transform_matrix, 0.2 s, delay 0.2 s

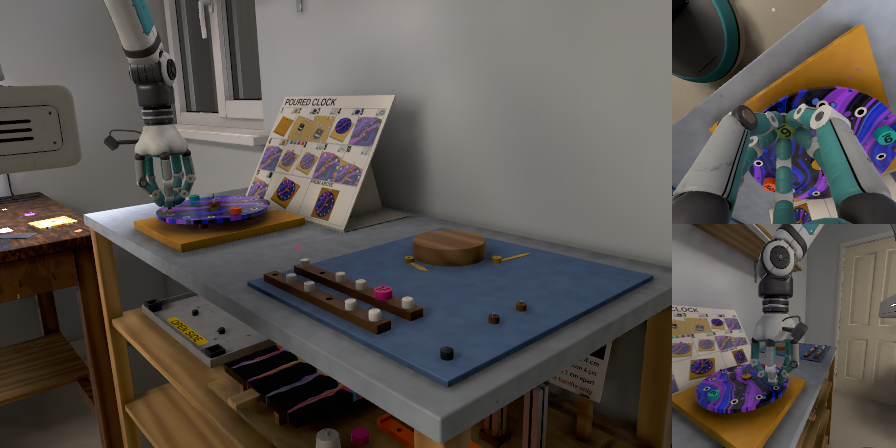R 434 393 82, 0 0 -100, 100 3 0, 19, tips 0 -15 146, 16 -5 146, 11 15 147, -11 15 146, -16 -5 147. Base. Camera 19 -708 295, 59 77 -24, 79 -61 -4
matrix: -0.025 1.000 0.000 0.434 1.000 0.025 -0.003 0.393 -0.003 -0.001 -1.000 0.082; gripper: 0.019; thumb: 0.000 -0.015 0.146; index: 0.016 -0.005 0.146; middle: 0.011 0.015 0.147; ring: -0.011 0.015 0.146; little: -0.016 -0.005 0.147
base: 0.000 0.000 0.000

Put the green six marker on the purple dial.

matrix: -0.025 1.000 -0.002 0.435 1.000 0.025 -0.002 0.392 -0.002 -0.002 -1.000 0.076; gripper: 0.004; thumb: 0.000 -0.009 0.143; index: 0.009 -0.003 0.142; middle: 0.004 0.008 0.142; ring: -0.005 0.008 0.141; little: -0.007 -0.001 0.142
